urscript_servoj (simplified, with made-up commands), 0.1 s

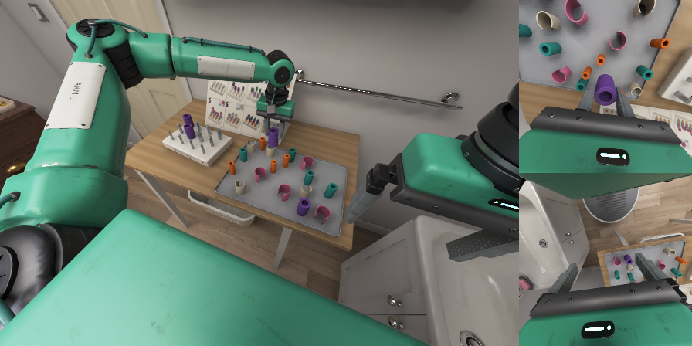R joints 118 34 -69 136 -48 96 -71, 269 -105 347, 0 1 -100, 0 100 1, 110. L joints 109 36 -109 98 104 -80 58, 605 172 172, 0 0 -100, 0 100 0, 37. Torso joints 614. Camera 126 29 559, 58 24 -77, 38 -92 0
right: servoj([2.0662, 0.5940, -1.2062, 2.3713, -0.8302, 1.6733, -1.2422])
right: rq_move(0)
left: servoj([1.9052, 0.6330, -1.9040, 1.7054, 1.8173, -1.4036, 1.0098])
left: rq_move(169)
set_torso([0.614])

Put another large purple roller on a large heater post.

right: servoj([2.0679, 0.5934, -1.2054, 2.3693, -0.8283, 1.6752, -1.2426])
left: servoj([1.9244, 0.7596, -1.9228, 1.7323, 1.8022, -1.4296, 0.9140])
left: rq_move(180)
set_torso([0.613])
